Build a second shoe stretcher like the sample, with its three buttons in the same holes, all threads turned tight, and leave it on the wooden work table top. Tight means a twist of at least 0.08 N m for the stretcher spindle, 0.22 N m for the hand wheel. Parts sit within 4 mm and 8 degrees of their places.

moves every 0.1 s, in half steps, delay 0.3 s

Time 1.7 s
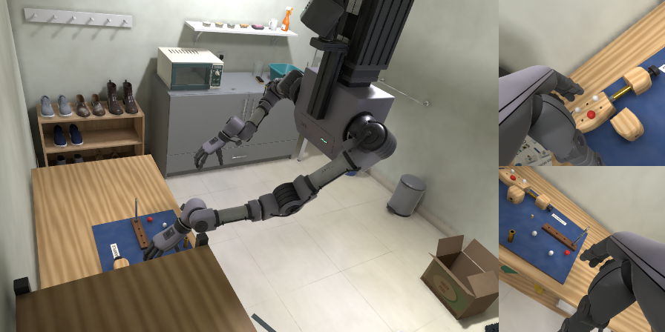C532 R494725592500600500413500451096t515488623i526605624m505606625r484606622l460602603e562646663 L466747467500600500587500549096t515512623i526395624m505394625r484394622l460398603e567677484

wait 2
Rr501490501l500498501
Rr504458494l505476507
Rr505437467l511447495
Rr504448447l512439467
Rr501477457l507461453
Rr500496478l502489465
Rr500499493l499502485
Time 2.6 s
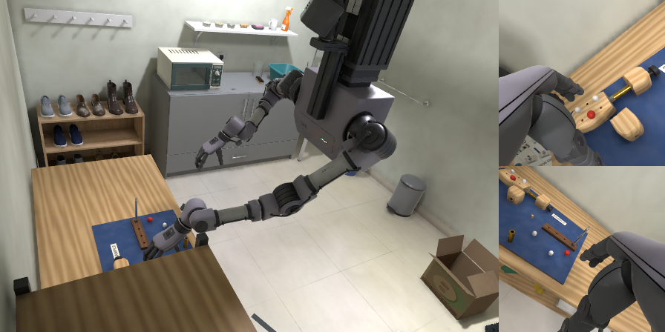C532 R494725592500600500413500451096t515488623i526605624m505606625r489551604l469561606e562646663 L466747467500600500587500549096t515512623i526395624m505394625r484394622l460398603e567677484

Rr500500495l500501494
B500498501
Rr500501498 B499492504
B497484507
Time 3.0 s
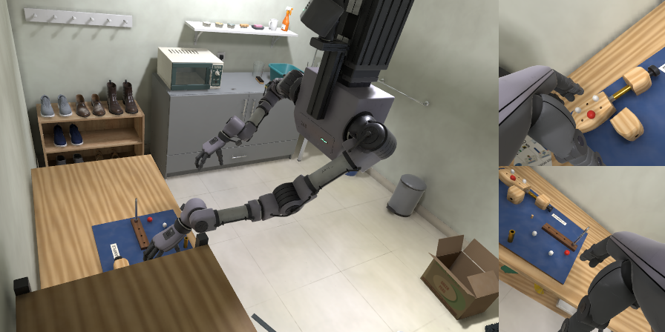C532 R494725591500600500413500451096t515488623i526605624m505606625r489539569l473538563e562646663 L466747467500600500587500549096t515512623i526395624m505394625r484394622l460398603e567677484

B496476511
B495468514
B494461518
B493455521
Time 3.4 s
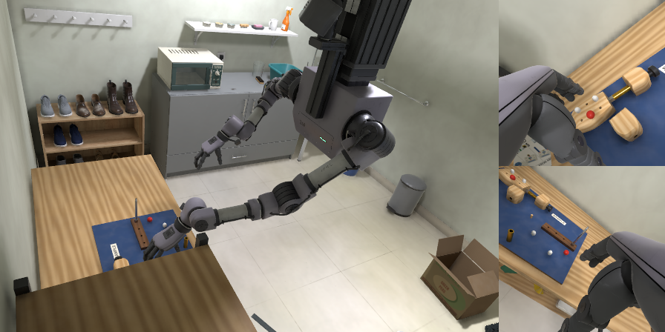C532 R492725594500600500414500450096t515488623i526605624m505606625r489540566l473537560e558646668 L465747470500600500586500550096t515512623i526395624m505394625r484394622l460398603e566677490

B492449523
B491444526
B491439528
B491436529
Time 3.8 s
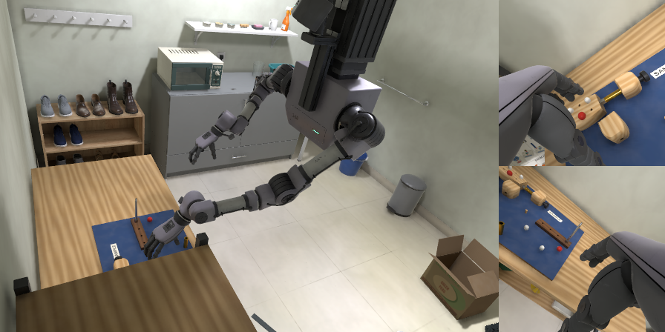C532 R482725605500600500417500445096t515488623i526605624m505606625r489540566l473537560e543646683 L463747479500600500583500555096t515512623i526395624m505394625r484394622l460398603e562677506

B491434530
B490432532
B490432532
B490430532
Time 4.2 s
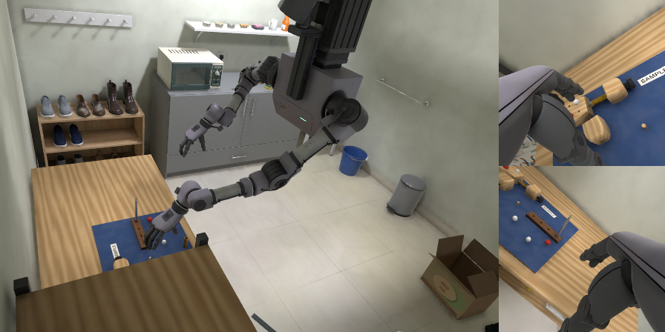C532 R467725620500600500422500438096t515488623i526605624m505606625r489540566l473537560e519646704 L459747493500600500578500562096t515512623i526395624m505394625r484394622l460398603e555677528

B490431531
B491435529
B491439528
B492443527
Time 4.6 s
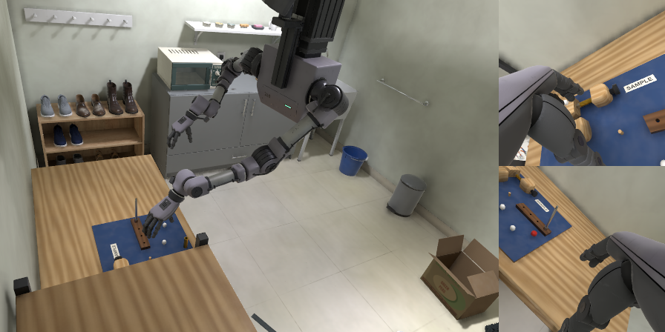C532 R448725635500600500428500430096t515488623i526605624m505606625r489540566l473537560e492646723 L452747508500600500572500570096t515512623i526395624m505394625r484394622l460398603e544677552

B492446525
B493452522
B493458519
B494465517
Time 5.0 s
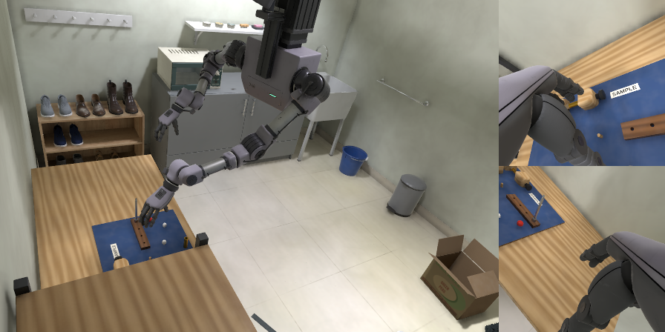C532 R430725646500600500435500424096t515488623i526605624m505606625r489540566l473537560e467646738 L445747520500600500565500576096t515512623i526395624m505394625r484394622l460398603e534677572

B496472513
B497478510
B498486506
hold
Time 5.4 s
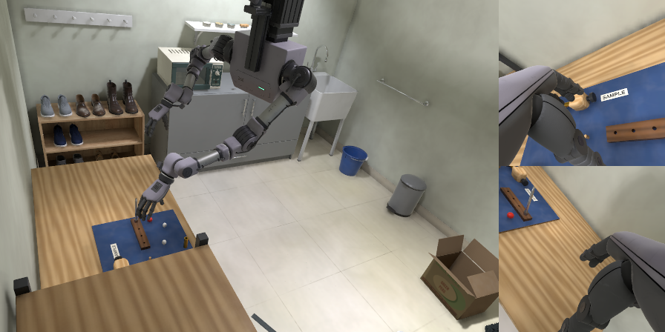C532 R418725653500600500439500421096t515488623i526605624m505606625r489540566l473537560e451646746 L440747528500600500561500579096t515512623i526395624m505394625r484394622l460398603e526677584

hold
hold
hold
hold
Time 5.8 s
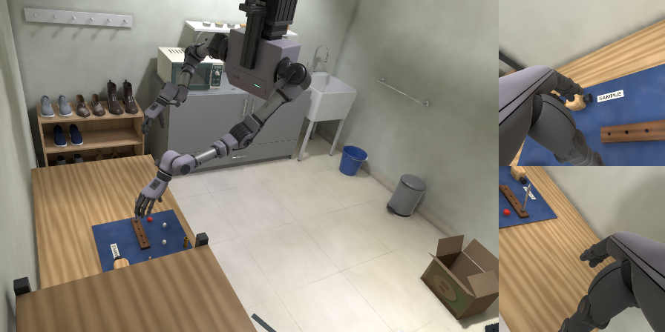C532 R414725654500600500440500420096t515488623i526605624m505606625r489540566l473537560e448646747 L439747530500600500560500580096t515512623i526395624m505394625r484394622l460398603e524677586

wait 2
L502500494497498501500
L503498484493496502500
L508498471489494502500
L510494459482492504500
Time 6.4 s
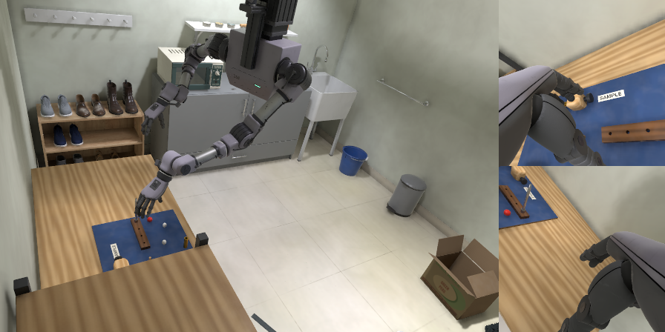C532 R414725654500600500440500420096t515488623i526605624m505606625r489540566l473537560e448646747 L439747529500600500560500580096t515512623i526395624m505394625r484394622l460398603e524677586

L511490449477490507500
L512486445474490508500
L514480435469490511500
L515474431466492514500
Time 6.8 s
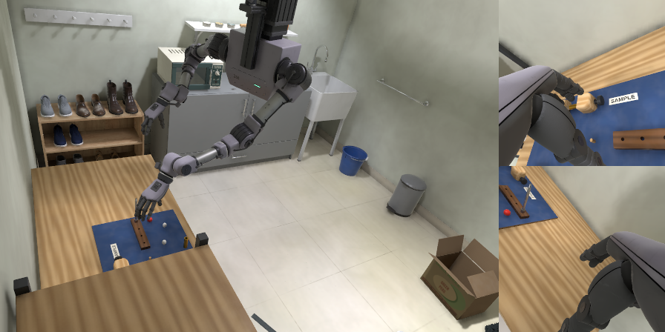C532 R414725654500600500440500420096t515488623i526605624m505606625r489540566l473537560e448646748 L440746522497599489555511583096t515512623i526395624m505394625r484394622l460398603e525678585

L515468431463496515500
L512462434461502516500
L511454436460508518500
L509452444462512519500
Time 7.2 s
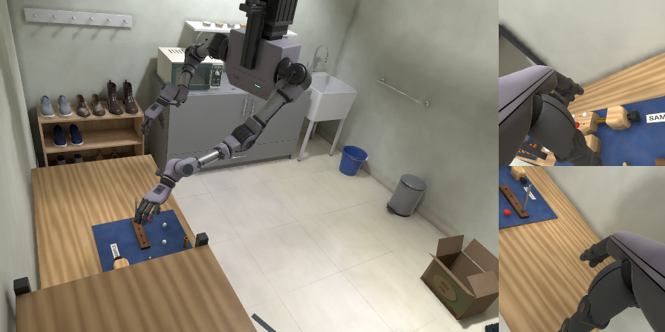C532 R414725654500600500440500420096t515488623i526605624m505606625r489540566l473537560e448646747 L443741506490593465548535581096t515512623i526395624m505394625r484394622l460398603e528678584

L507456456465518516500
L502458469470526513500
L503466478474532508500
L506476487482534502500e516506495
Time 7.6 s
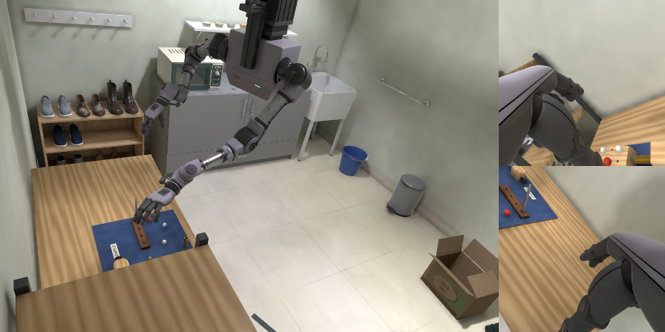C532 R414725654500600500440500420096t515488623i526605624m505606625r489540566l473537560e448646747 L445730492475577442546563563096t515512623i526395624m505394625r484394622l460398603e531680582

L510488495489534496500e514506496
L516502501496534488500
L524514504502532482500
L533524503508528477500
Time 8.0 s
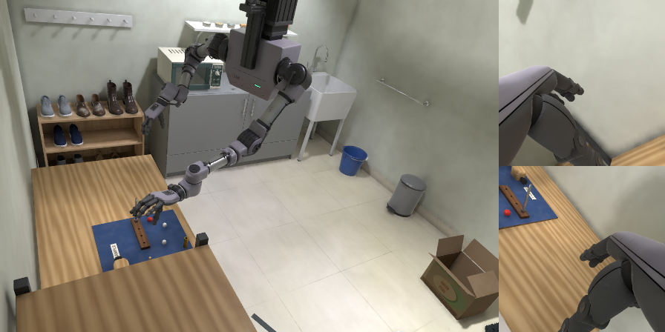C532 R414725654500600500440500420096t515488623i526605624m505606625r489540566l473537560e448646748 L445723488456565438556574538096t515512623i526395624m505394625r484394622l460398603e534681581

L544530500512522472500
L554534497515514467500
L563534496517508463500
L571532490517502462500
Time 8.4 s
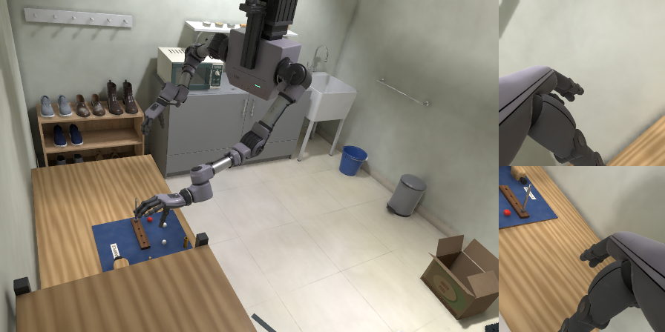C532 R414725654500600500440500420096t515488623i526605624m505606625r489540566l473537560e448646747 L451727489453574451574563525096t515512623i526395624m505394625r484394622l460398603e538683579

L573528489517494463500
L574522487514488465500
L575518485513486467500
L568510485510484472500
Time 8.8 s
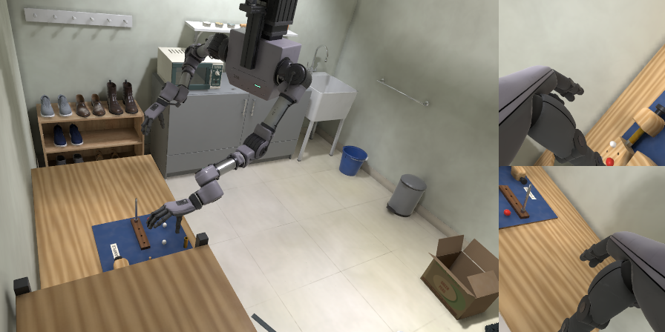C532 R414725654500600500440500420096t515488623i526605624m505606625r489540566l473537560e448646747 L466735488474590464589537528096t515512623i526395624m505394625r484394622l460398603e542684578

L560504486506484475500
L552502490505486479500
L544500490504486482500
L532500494503490486500
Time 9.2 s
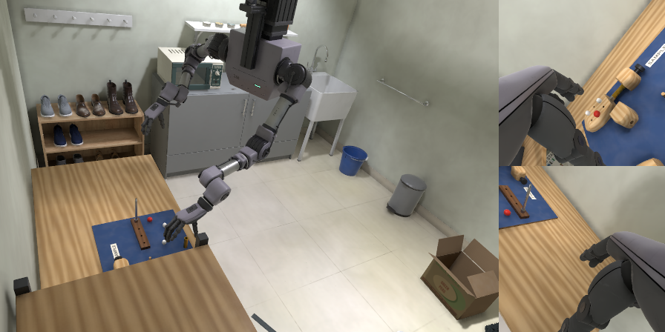C532 R414725654500600500440500420096t515488623i526605624m505606625r489540566l473537560e448646747 L483739486499596471591513540096t515512623i526395624m505394625r484394622l460398603e544684577

L518500496501494492500
L507500498
hold
hold
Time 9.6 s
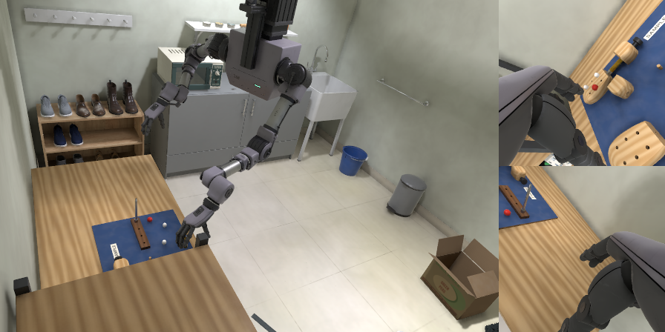C532 R414725654500600500440500420096t515488623i526605624m505606625r489540566l473537560e448646747 L492739484513596474588501548096t515512623i526395624m505394625r484394622l460398603e545684577

R500500494500498500500
R501496466500488500500t500503501i500497501m500496500 Lt500499500r500503500l500502501
R502490433500474500500t500507501i499493501m500493500 L500498500501498498500t500494502i500503501m500502500
R504486402500462500500t500510501i499490501m500490500 Lt500498501i500502501r500502500
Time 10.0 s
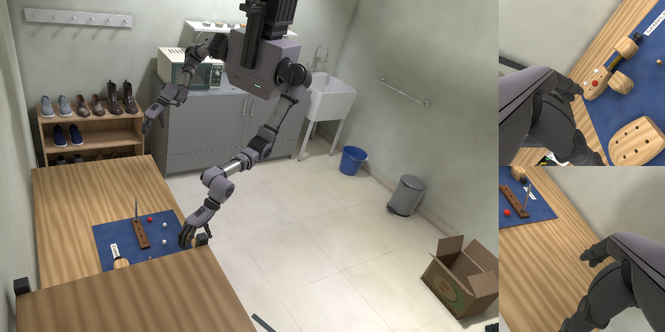C532 R414725654500600500440500420096t515488623i526605624m505606625r489540566l473537560e449647747 L493739484514596474587500549096t515512623i526395624m505394625r484394622l460398603e545684577

R505484381500454500500t500511501i499490500m500489500 Lm500503500
R508482370500448500500t500510500i499490500m500489500 L501500498
R507480369500446500500t500511500i499490500m500489500 Lm500501500
R505480373500448500500t500511500i499489500m500489500
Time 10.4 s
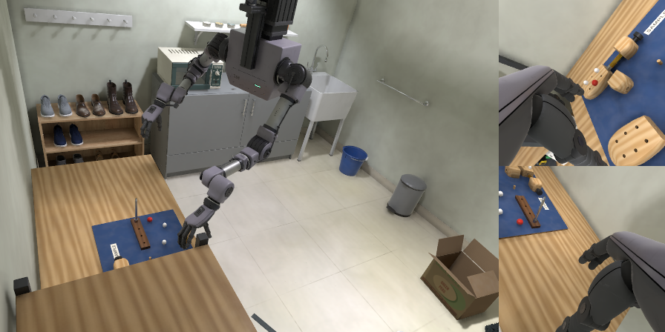C532 R415723638500600500459500409086t515496624i525596626m505598625r489540566l473537560e459674730 L492739484515596475587500550096t515509624i526397625m505395625r484397622l461400604e545684577

R504480370499450502500t500511500i499490500m500489500
R506480371499450502500t500511500i499490500m500489500 Li500499500
R506480371500448500500t500510500i499490500m500489500
R505480375500450500500t500510500i499489500m500489500
